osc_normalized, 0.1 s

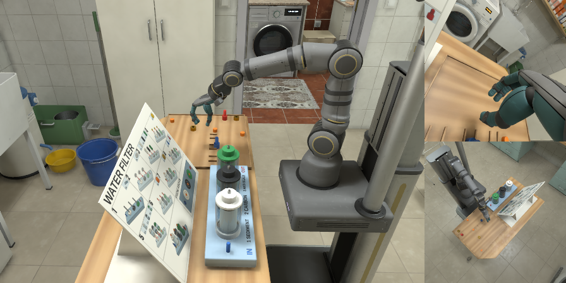R 466 -79 138, -1 1 -100, 89 -46 -1, 28, tips 12 19 104, 20 60 105, 5 60 105. Base. Camera 408 883 684, 2 -84 -55, -100 -2 0

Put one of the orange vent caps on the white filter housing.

[-0.032, -0.131, -0.065, 0.000, 0.000, 0.000, 0.29, 0.000, 0.000, 0.000, 0.000, 0.000, 0.000, 0.000, 0.000, 0.000, 0.000, 0.000, 0.000]
